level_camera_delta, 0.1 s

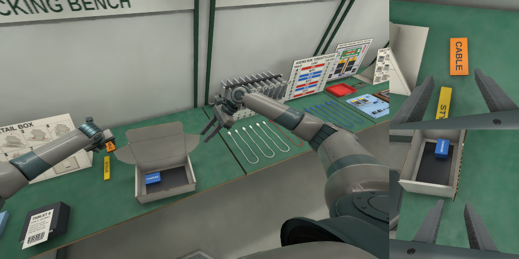R 48 581 514, -55 82 -16, -25 2 97, 39. L -487 692 536, -28 87 41, 80 -3 60, 77. Base. Camera 773, 0 72 69, 100 0 0

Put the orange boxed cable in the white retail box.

R500500500 L490528542504513506500 B500500500
